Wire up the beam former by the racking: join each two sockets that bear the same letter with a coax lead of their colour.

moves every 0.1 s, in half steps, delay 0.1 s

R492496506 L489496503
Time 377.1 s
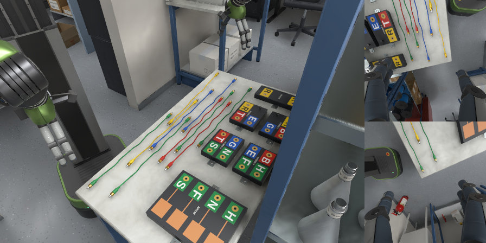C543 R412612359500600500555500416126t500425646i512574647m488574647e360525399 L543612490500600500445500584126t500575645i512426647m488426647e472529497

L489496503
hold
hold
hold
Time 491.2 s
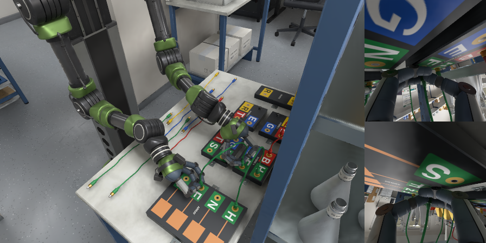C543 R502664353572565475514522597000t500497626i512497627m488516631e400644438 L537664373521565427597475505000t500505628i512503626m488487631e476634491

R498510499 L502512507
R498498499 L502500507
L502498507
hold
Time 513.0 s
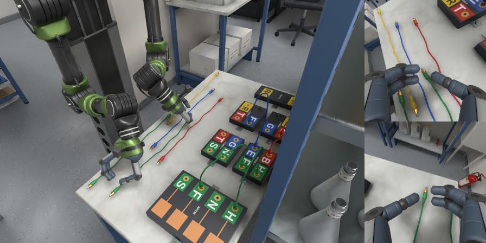C543 R436659357455570445411470534020t500481629i512518631m488518630e386644449 L494661436547577543538526411020t500519629i512482631m488482631e460642509

R496514501495492509500
hold
hold
L499500502500500500500
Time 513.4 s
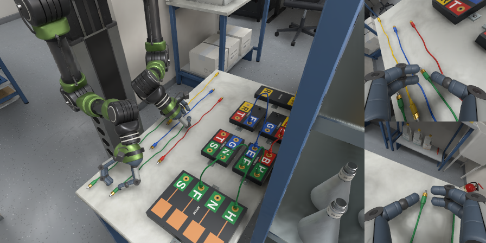C543 R434663356453565440412464530020t500481629i512518631m488518630e384644451 L494663435551573545533532411020t500519629i512482631m488482631e460642508

hold
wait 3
L501498504
hold
hold
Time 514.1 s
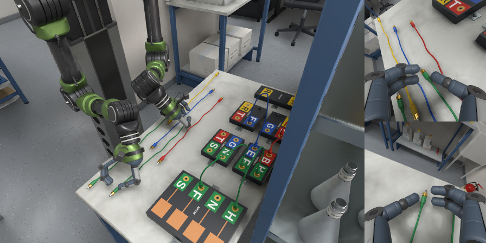C543 R434663356453565440412464530020t500481629i512518631m488518630e384644451 L494663435551573545533532411020t500519629i512482631m488482631e460642508

hold
hold
R497510503503508497500t500501500i500499500m500499500 L502510507502496499500t500499499i500501499m500501499
R493520502506516495500t500505498i500496499m500497499 L503520511503494497500t500495498i500504498m500504498
R493530502506520494500t500502499i500498499m500499499 L503530511504492495500t500498499i500501499m500502499
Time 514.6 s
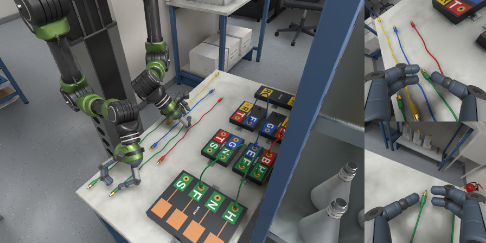C543 R434663356453565440412464530020t500481629i512518631m488518630e384644451 L494663436551573545533532411019t500519629i512482631m488482631e460642509

R493532502506516495500t500506497i500496498m500496498 L503534511503494497500t500495498i500504499m500504499
R495532503503510497500t500499501i500500501m500500501 L502532507t500502501i500499501m500499501
R497526503 L500528506t500498500i500501500m500501500
R499522504 L499522504t500502502i500499501m500499501
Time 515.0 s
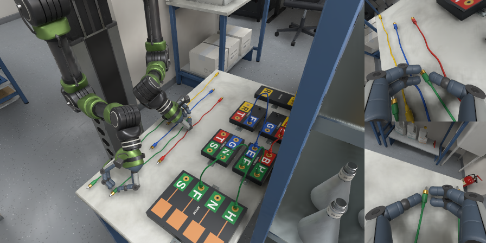C543 R433669356449568447414465538012t500486627i512515629m488515629e385644450 L495669437551571549537533413013t500515627i512485629m488485629e460642509

R499516502 L499516502
L499510502
Rt500498502 Lt500503502
hold
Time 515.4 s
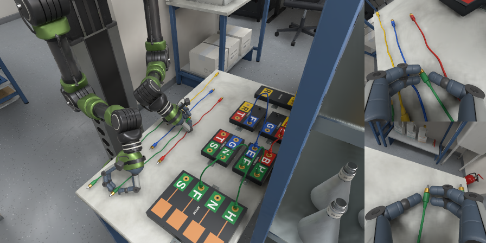C543 R433671356449568447414466538014t500485628i512516631m488516631e385644451 L495671437551571549537533413013t500514628i512484630m488485630e460642510

Rt500496503 Lt500505503
hold
Rt500495504 Lt500506504
Rt500502502i500495500m500495500 Lt500499502i500505500m500505500
Rt500503502 Lt500498502
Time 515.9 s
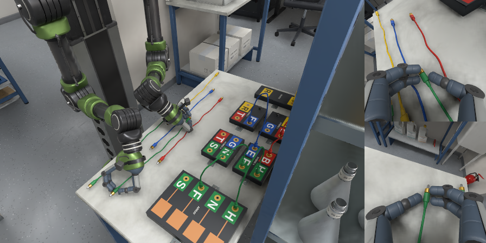C543 R434671356450568447414467539013t500486628i512516631m488516631e385644451 L495671437551571548537533413013t500514627i512484630m488484630e460642510

Ri500495500m500495500
R497508503t500504501i500494500m500495500 Lt500497501i500505500m500505500
Rt500504501i500495500m500495500 Lt500496501i500505500m500505500
Rt500505500i500494499m500495500 Lt500498501
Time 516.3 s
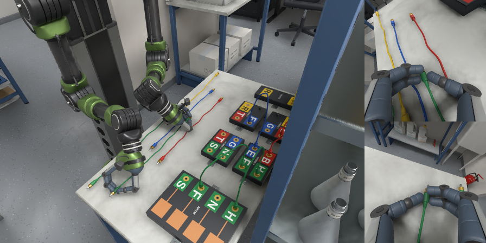C543 R433671356449568447414466538004t500490630i512509631m488513631e385644450 L495671437551571549537533413006t500511629i512490630m488486630e460642510

Rt500503498i500497498m500497499 Lt500502500i500505500m500500501
Rt500510491i500493495m500490495 Lt500497498i500502499m500503499
Rt500517485i500488491m500484491 Lt500489492i500507495m500510495
Rt500517485i500488491m500482489 Lt500482486i500512491m500516491
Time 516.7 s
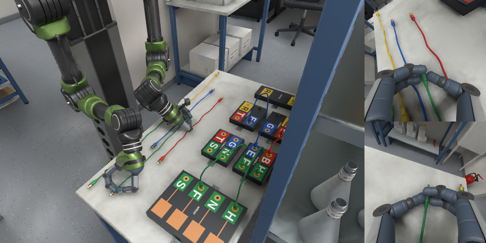C543 R433671356449568447414466538000t500494627i512504628m488514630e385644450 L495671437551571549537533413002t500509628i512495630m488486630e460642510

R497504503t500514489i500490493m500480489 L498504501t500483486i500512491m500518490
R499496504t500513491i500491495 L498496501t500487491i500510494m500519490
R499484502499504496500m500480489 L500486500496496499500
R502468499499510489500 L500474500489492501500m500520489
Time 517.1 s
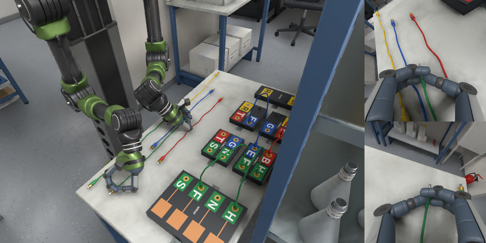C543 R433671356449568448414465538000t500496625i512500626m488514630e385644450 L495671437550571549537534413000t500504625i512500626m488486630e460642510

R506452494500518481500t500513491i500493495 L503460497480488504500t500488492m500519489
R514442490502526473500t500510495i500495497m500483491 L506450495472484508500t500491495i500505497m500516491
R522436482501532469500t500507498i500498499m500486493 L509442490468482509500t500494498i500502499m500513493
R531436474502534467500t500504499i500499500m500488494 L514440483467480511500t500496500i500500501m500511494
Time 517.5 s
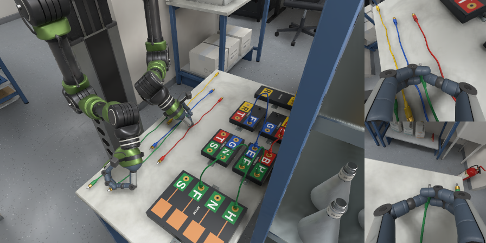C543 R435664355452574453415475547000t500495627i512500627m488513631e388645448 L495665436545578544542525413000t500505626i512500627m488487631e460642510

R539440468500536466500i500499499m500488493 L515440477465480510500i500500499
R546446466500534466500 L517442472465480512500
R551454463498534466500 L518446468465480512500t500495498i500503498m500513493
R555460463498534466500 L521448465465480512500
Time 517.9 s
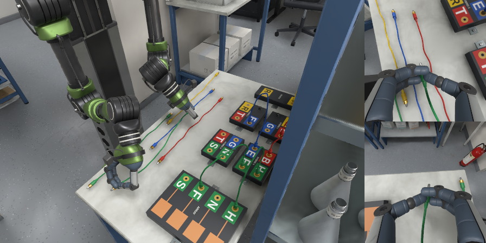C543 R442655350459583463423490563000t500495628i512501628m488513632e397645439 L498656432535588532551511415000t500505627i512498628m488487631e462642507

R559466464498534466500 L524452463465480510500
R562470462499532464500 L525456460465480510500
R563474465497532463500 L526462458465480510500
R565478466497532463500m500487492 L527464454465480510500
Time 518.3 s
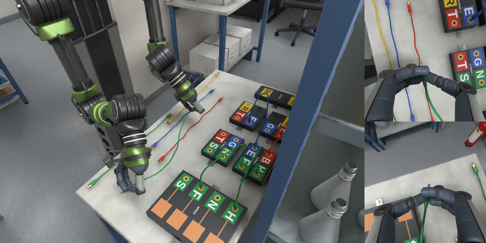C543 R452650344469590469436505577000t500495628i512501628m488513632e405643430 L502648425527595518560498420000t500505628i512498628m488487632e464640503

R566484468495532463500 L529468454464478510500
R568486469495530463500 L529470452463480512500
R570490471495530463500 L529474452463480512500t500495498m500513491
R569492473495530461500 L528478450465480512500
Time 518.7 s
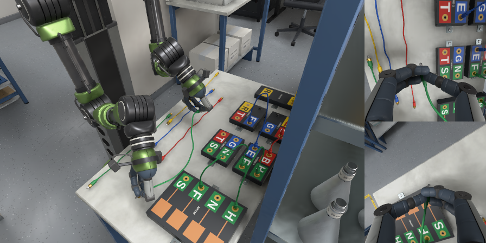C543 R463647338483594471454518587000t500494628i512501628m488513631e412641424 L506643416519598501570487429000t500505628i512498628m488487632e467639499

R570496476495528461500 L529482448465480512500
R571500480493528460500 L530486449465480510500
R572502484493526460500 L530490449464480510500
R574506489494526458500t500504499m500487491 L530494449464480510500
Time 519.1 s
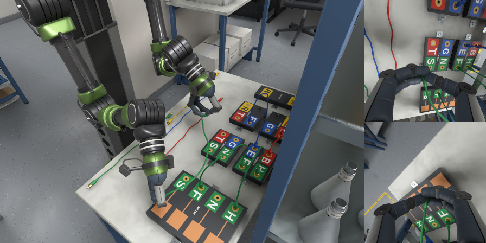C543 R475647333500595470474529592000t500494628i512501628m488513631e416639420 L511640407514598483578479442000t500505628i512498628m488487632e469638496

R573506493494524458500 L529498446463480512500
R574510498496524457500 L531504447463480512500
R574512504496524457500 L529510448465480512500
R572516510496522457500 L528516450465478510500
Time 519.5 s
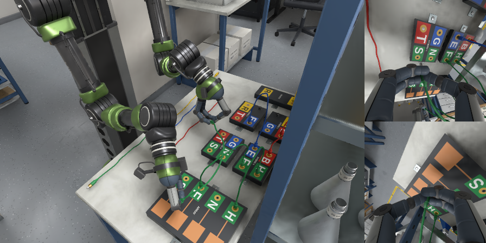C543 R488648332517593467495535594000t500494628i512501628m488513631e419638420 L516640397510593465586474456000t500505628i512498628m488487632e471637495

R572516518495522456500 L527524452465478510500t500496499m500514490
R570520526497520455500 L524532455464480510500
R565520533497518455500 L522540461463480512500
R561522540498518453500 L518548468463480512500t500494498i500504497m500515489
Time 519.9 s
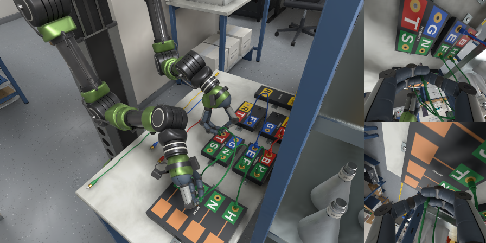C543 R501651334535585462515535592000t500494628i512501628m488513631e419639422 L521645388510585448592472472000t500506628i512499628m488487632e472637496

R555522544500518454500t500509494i500497498m500489495 L513552477463480512500t500496499i500503498m500514490
R547522544500518454500 L509552486465480510500
R538518539501516456500 L504544493468480509500m500514489
R527514534501512463500t500509494i500496497m500488493 L502536499470482508500
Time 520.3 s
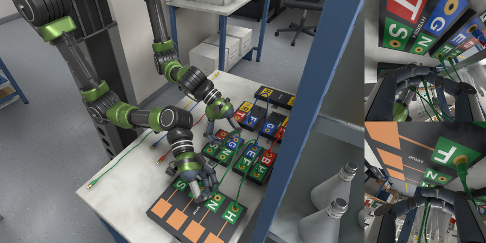C543 R510655341552574457533529590000t500495628i512501628m488513632e417640427 L523653384512574433596475488000t500506628i512499628m488487632e471639501

R519510527502510471500i500496498m500488494 L500526500477488506500
R510506516501506484500t500508495i500497498 L499516502486492504500
hold
hold
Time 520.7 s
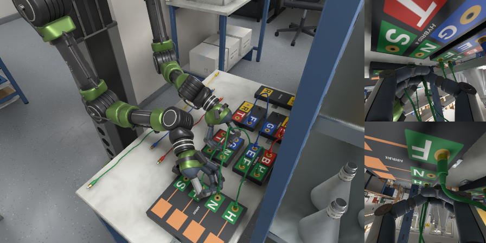C543 R513657344560566455542522588000t500495628i512501628m488513632e415641430 L523657383514566426597477498000t500506628i512499628m488487631e469641505

hold
hold
hold
R496508505496500493500 L501508504488504492500
R494520506491502487500 L498518506479508487500
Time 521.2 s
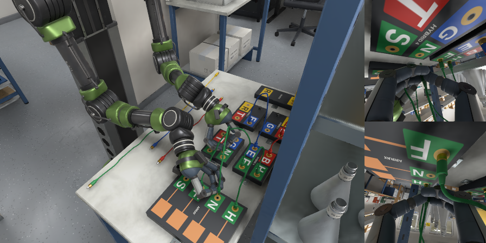C543 R513657344560566455542522588000t500495628i512501628m488513632e415641430 L523657383514566426597477499000t500506628i512499628m488487631e469641505

R494526506 L498526508479508487500
R496522505 L496520505488506492500
R499516502 L497518503
R499516502499500498500 L499514502
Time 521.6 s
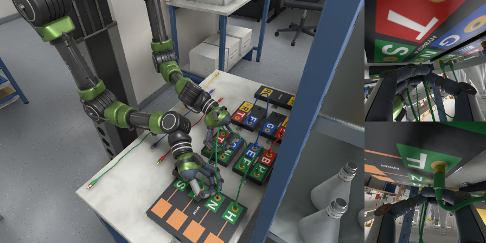C543 R513660345563561452544523587000t500495628i512501628m488513632e412642432 L523660384515557419596471498000t500506628i512499628m488487631e468642510

L499512502
R498506501t500509494i500496497m500487493 L499506502
Rt500511492i500494496m500486492 Li500504497m500516487
Rt500513491i500493496m500484491 L499502502500500500500t500493497i500505496m500517486
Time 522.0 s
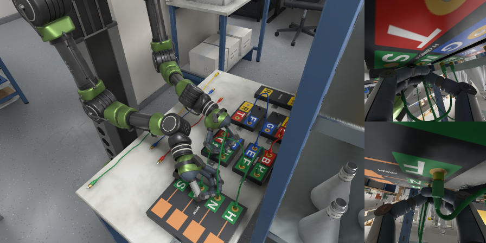C543 R513662345564560452544523587000t500495628i512501628m488513632e412642432 L523662384515557419596471497000t500506628i512499628m488487631e468642510

Rt500514489i500492495m500482490 Lt500491496i500507495m500518485
Rt500516487i500491494m500481489 Lt500485488i500508494m500516491
Rt500518485i500490492m500479487 Lt500483486i500509493m500518489
L499502502t500482485i500510493m500520488
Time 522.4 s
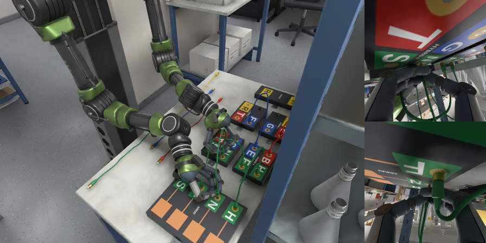C543 R513662345564560452544523587000t500495627i512500627m488514632e412642432 L523662384515556419596471497000t500505628i512500628m488487631e468642510

R498504501i500491493 L499504502
R498508501 L499508502
R498512501503500505500 L499512502508500500500
R500516500507500511500 L499516502520500504500
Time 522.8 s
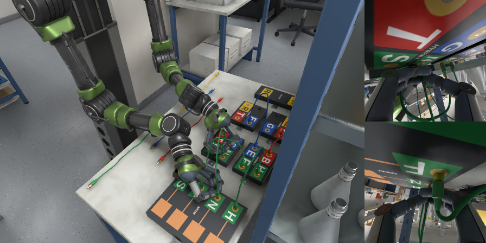C543 R513662345564559452544523587000t500496627i512499627m488514632e411642432 L523662384515556419596471497000t500504627i512501627m488487631e468642510

R500520500510500516500 L499518502532500506500
R500522500514500517500 L499518502539500508500
R500520500510500514500 L499518504534500506500
R499520502507500511500 L498520506524500505500
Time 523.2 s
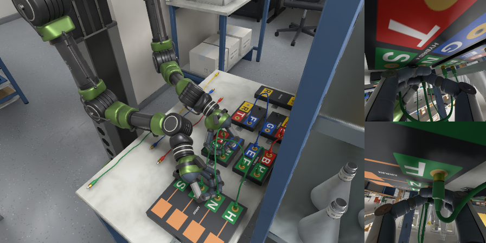C543 R513663345561565454543522588000t500496627i512499627m488514632e414642430 L523663383514566426596473494000t500504627i512501627m488486632e469641506

R499524502 L498524508
R497528503 L498528508
R497532503 L498530506
R497534503 L498534508
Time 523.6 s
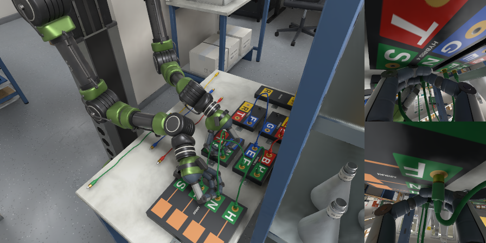C543 R513664345558568456542521588000t500496627i512498626m488514632e415641429 L523664383512573432597476492000t500504627i512502627m488486632e470640503

R497540503 L498540508
R497546503 L498546506
R498548501 L500548506
L500548506
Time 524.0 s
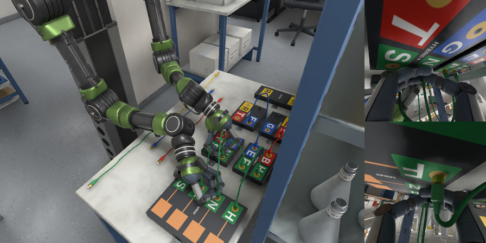C543 R513664345559568456542521588000t500495627i512498626m488513632e416641429 L523664383512572432597476492000t500505627i512502626m488487632e470640503

R498532501 L500532506
R498508501 L500508506
R498498501 L500498506
hold
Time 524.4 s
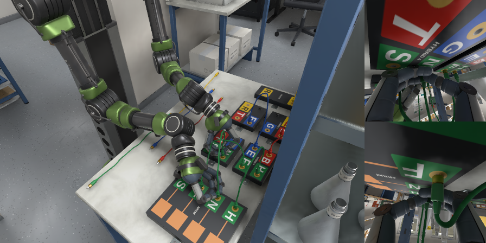C543 R513664345558568456542520588000t500495627i512498626m488513631e416641429 L523664383512573433597476492000t500505627i512503626m488487632e470640502

R497496503
L498498508
hold
hold
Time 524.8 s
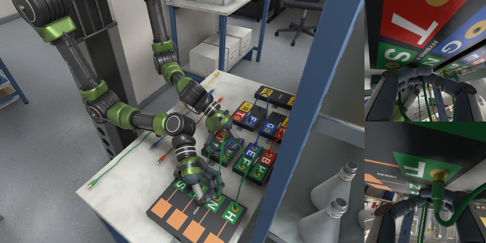C543 R513664345557569457542521588000t500496627i512498626m488513632e416641429 L523664383512574434597477491000t500505627i512502626m488487632e470640503

hold
L499498504
hold
hold
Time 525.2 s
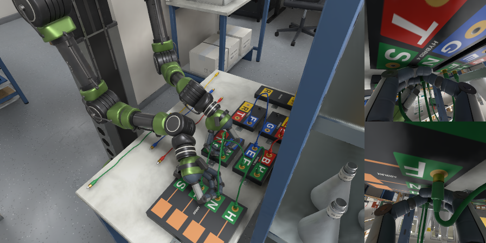C543 R513664345557569456542521588000t500496627i512498626m488513632e415641430 L523664383512574433597476491000t500505627i512502627m488487632e470640503

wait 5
Rt500517486
Rt500513489i500495496m500482489 Lt500487489i500504496m500517489
Rt500501497i500506501m500492495 L498498508t500499497i500493501m500508494
R497498503t500489502i500516503m500502498 Lt500511502i500485503m500498498
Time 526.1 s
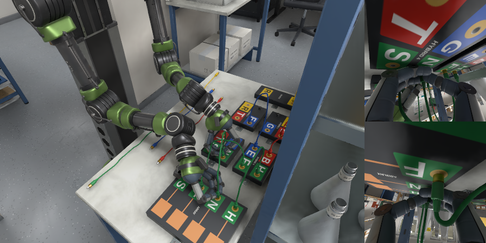C543 R513664345558569456542521588000t500495627i512499627m488513632e415641430 L523664383512574434597476491000t500505627i512501627m488487632e470640503

R497498503t500486503i500519504m500505499 L498498508t500514503i500481504m500495499
Rt500485503i500519504m500506499 Lt500515503i500481504m500495499
Rt500491502i500516503 Lt500508502i500484503m500496500
Rt500497500i500511502m500501500 Lt500502500i500488502
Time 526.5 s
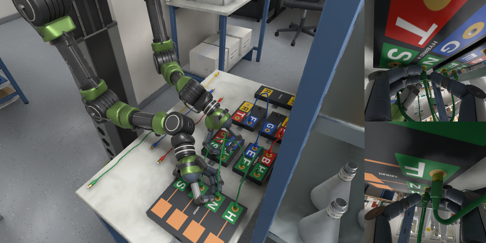C543 R513663345558569456542521588018t500481629i512515629m488518630e415641430 L523663384512574433597476491018t500519629i512485630m488483631e470640503

Rt500501500i500509502 Li500491502
R499502502i500508503 L499504502t500499500
R499500504 L499502504
R496498505i500506504 L498500506i500495503m500501500
R496496507i500505504 L498498508i500496503
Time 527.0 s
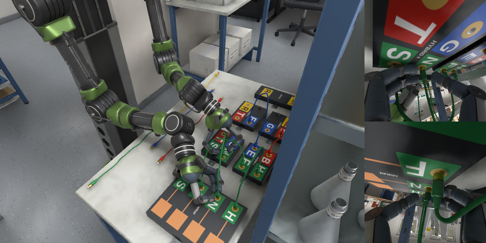C543 R513663345558569456542521588021t500481629i512521629m488518631e415641430 L523663384512574434597476491022t500519630i512479630m488482631e470640503

R495488509i500504504 L496492513i500497503
R495478511500500500500i500502503 L495484522i500499502
R493464515499496504500 L494474532503502497500i500500501
R490450518497492510500i500496499 L494464540507506496500i500503499
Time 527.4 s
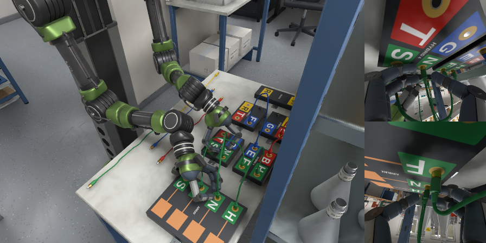C543 R512661346557569457542521588023t500481629i512524633m488518631e414641430 L523662386512574434597476491022t500519630i512477633m488482631e469641504

R486440525496484520500i500494497 L493462550517510493500i500505498
R480436530495476530500 L494460559526516491500
R476436537493470536500 L495462565530518490500
R471438539493468537500 L495464570533520489500
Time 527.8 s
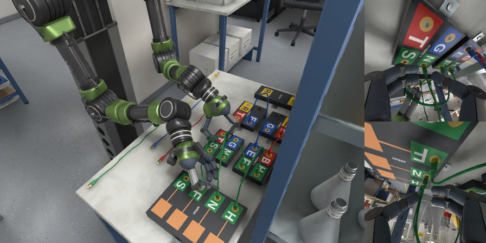C543 R509652350553575460530527591020t500481629i512519631m488518631e414641430 L522656395511580441595474483020t500519630i512481631m488482630e469641508

R468442544492468539500 L497468572535520490500i500501500
R465446546492468539500 L496472574535520490500
R462452549492468539500 L498476575535520490500
R457458552492468539500 L498480575535520490500
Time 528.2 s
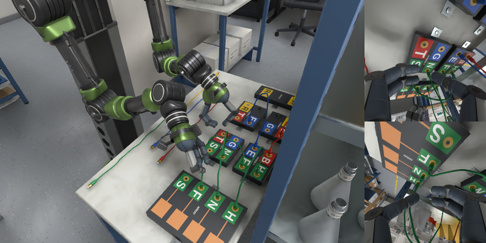C543 R504643357542584465506535593020t500481629i512518630m488518631e415641431 L521651407510589456591473467020t500519630i512482631m488482630e469642509

R454464553492468539500 L498482575535520490500
R454470555492468539500 L497484577535520490500
R451474556492468539500 L497488577533520489500
R451480556492468539500 L499490577533520489500
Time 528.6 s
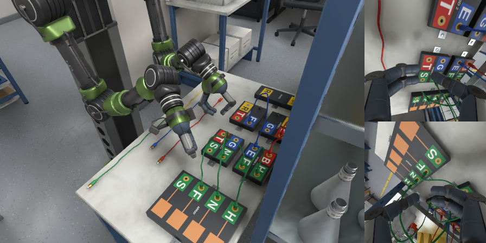C543 R496637366529590468481538590020t500481629i512518630m488518631e414642432 L521648419512595472584476452020t500519630i512482631m488482630e469642511

R449484558494468540500 L499492577533520489500
R449488558494470540500 L499492577535520490500
R449494558494470540500 L499496577535520490500
R449498558493468537500 L501498578535520490500
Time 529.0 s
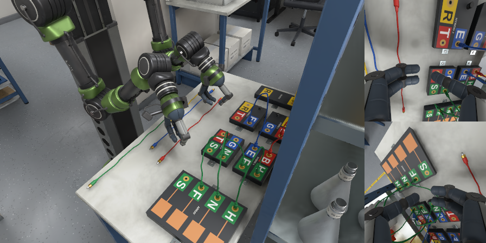C543 R488635375513594468457535583020t500481629i512518630m488518631e411643435 L521647432516598489577481439020t500519630i512482631m488482630e468643514

R449502558493468537500 L501500578535520490500
R449508558492468539500 L500502575535520488500
R449512558492468539500 L500504575535520488500
R449518556494468540500 L500508575533518487500
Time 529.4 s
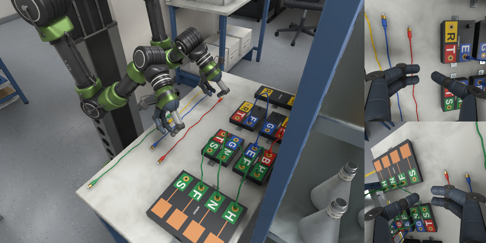C543 R479636384499593464436527572020t500481629i512518630m488518631e407644438 L522647445522597506568490427020t500519630i512482631m488482630e466644518

R449524556494470540500 L499510577533518489500
R452528554494470540500 L499512577533518489500
R454536553492470539500 L502514576535520490500
R456542549493468537500 L502516576535520490500
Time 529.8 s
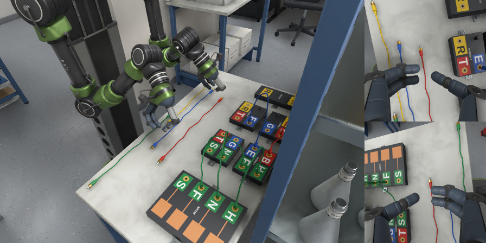C543 R471640393485590459420513558020t500481629i512518630m488518631e400645441 L522649458529593521559500419020t500519630i512482631m488482630e463644524

R461550545493468537500 L500520573535520490500
R464556541494468540500 L500524573535520490500
R472562535494468540500 L499530571533520489500
R479568529494470540500 L500536569533520489500
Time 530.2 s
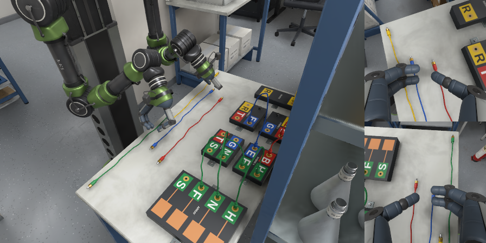C543 R464648400474583451409496542020t500481629i512518630m488518631e390645443 L523652471538586535550513414020t500519630i512482631m488482630e459645532

R487568521493470537500 L500540561533520489500
R492564512493470537500 L500542548535520488500
R498552506493470536500 L498540533533518489500
R501542502495474530500 L499538518528516492500
